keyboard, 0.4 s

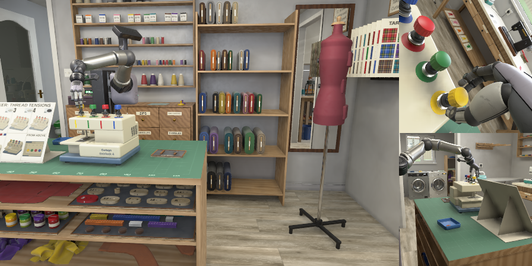R -557 128 1232, 0 100 1, 23 1 -97, 36, tips 13 15 104, 20 64 105, 5 64 105, -8 34 55. Base. Camera 388, 0 21 98, 100 0 0

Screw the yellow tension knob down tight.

> a1 k1 q43 x2 thumb 1 2 0 index 0 -2 0 middle 0 -2 0
